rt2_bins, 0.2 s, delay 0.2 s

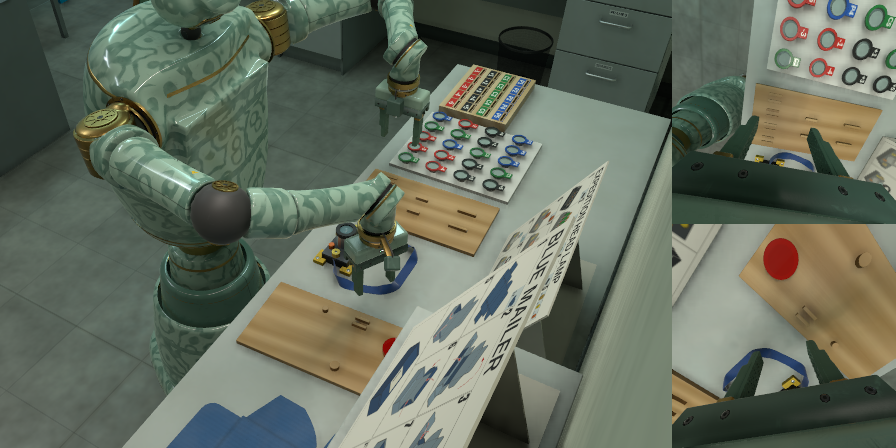R 518 -85 84, -1 0 -100, -52 -85 0, 61. L 393 285 152, 0 0 -100, 100 -1 0, 68. Base. Camera 898 -881 1049, -37 63 -68, 87 49 -2

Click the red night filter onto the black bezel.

0 153 105 117 128 128 128 114 128 128 128 128 128 128 98 128 128 128
